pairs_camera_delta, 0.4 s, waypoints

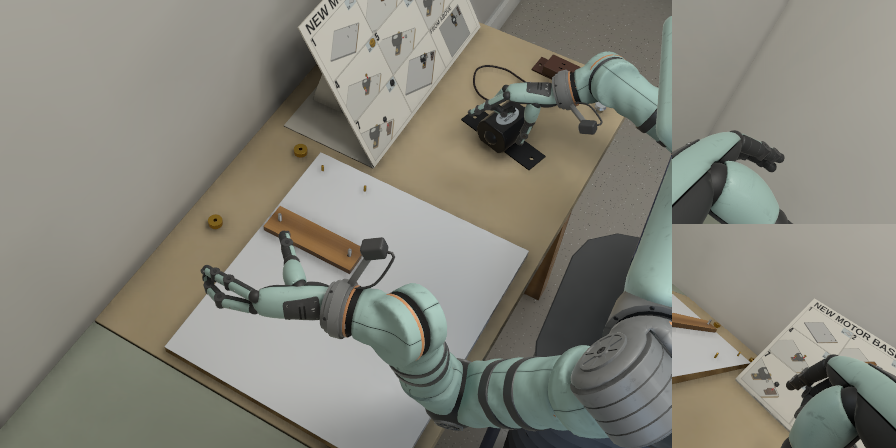R 274 -168 1636, -47 59 66, -86 -49 -17, 59, tips 12 -9 103, 13 88 104, 5 37 62. L -101 37 1100, -52 -59 62, 85 -42 32, 81, tips 13 10 103, 18 -89 104, 3 -89 105. Base. Camera 1336, 0 -58 -82

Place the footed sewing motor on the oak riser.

R: position x=+86 y=-46 z=+38 rotation rx=-9.1 ry=+2.5 rz=+23.3 grip=+1 thumb thumb_x=+0 thumb_y=+0 thumb_z=+0 index index_x=+0 index_y=+0 index_z=+0 middle middle_x=+0 middle_y=+0 middle_z=+0 | L: position x=+0 y=+0 z=+0 | base forward=+0 left=+0 turn_left=+0.0
